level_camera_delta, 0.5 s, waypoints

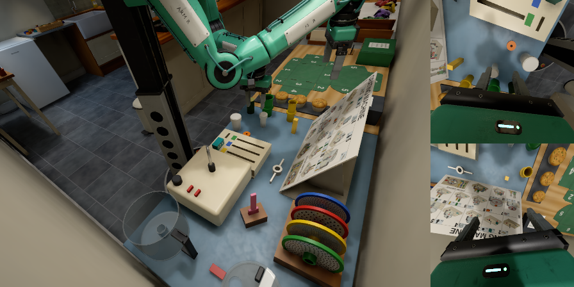R 324 315 628, 0 100 0, 18 0 98, 110. L 103 480 706, 0 100 0, -89 0 46, 48. Base. Camera 628, -9 69 72, 99 13 0

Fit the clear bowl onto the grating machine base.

R425524431500508500462 L500500500 B500500500
